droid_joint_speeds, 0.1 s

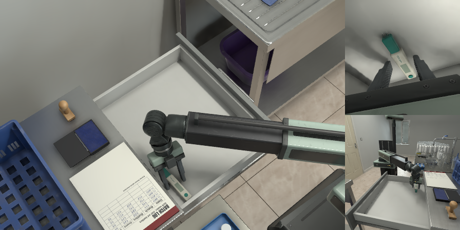R joints -43 262 21 -105 55, 511 555 24, -42 7 -90, -16 -99 0, 52. Torso joints 516. Camera -2 875 1483, 43 -28 -86, -61 -79 -5

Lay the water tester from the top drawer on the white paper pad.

[-0.04, -0.025, -0.10, 0.09, 0.00, 0.53, -0.002]
